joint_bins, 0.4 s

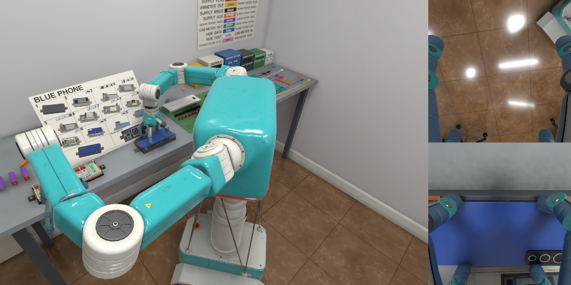R joints 78 38 -65 113 83 -96 81, 388 -87 42, 1 0 -100, 99 15 1, 96, tips 0 -54 123, 54 0 123, 0 56 123, -55 0 123. L joints 71 90 -51 108 -78 98 -53, 422 412 156, 0 0 -100, 0 -100 0, 126, tips 0 73 123, 73 0 123, 0 -73 123, -73 0 123. Torso joints 323. Base. Camera -12 762 729, 11 -78 -62, -98 -19 6

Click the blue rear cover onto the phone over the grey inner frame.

125 127 125 127 123 131 127 165 128 128 128 128 128 128 128 128 128 128 128 128 128 127 128 127 128 128 128 255 128 128 128 128 128 128 128 128 128 128 128 128 128 128 128 128
